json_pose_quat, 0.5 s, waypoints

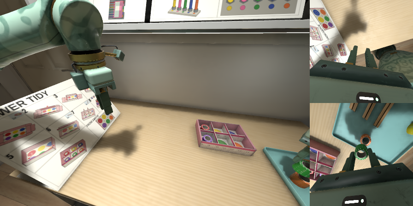R 479 -419 898, 0 -1 -100, -74 -67 0, 38. L 440 213 1056, 1 -1 -100, -56 -83 0, 24. Base. Camera 224 18 1238, 82 17 -55, 21 -98 0
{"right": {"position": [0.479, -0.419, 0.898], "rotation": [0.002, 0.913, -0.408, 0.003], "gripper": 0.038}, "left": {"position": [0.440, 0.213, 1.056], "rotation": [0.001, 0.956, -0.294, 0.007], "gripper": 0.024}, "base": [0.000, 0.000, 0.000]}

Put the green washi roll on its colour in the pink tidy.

{"right": {"position": [0.572, -0.248, 0.893], "rotation": [0.000, 0.913, -0.407, 0.003], "gripper": 0.000}}
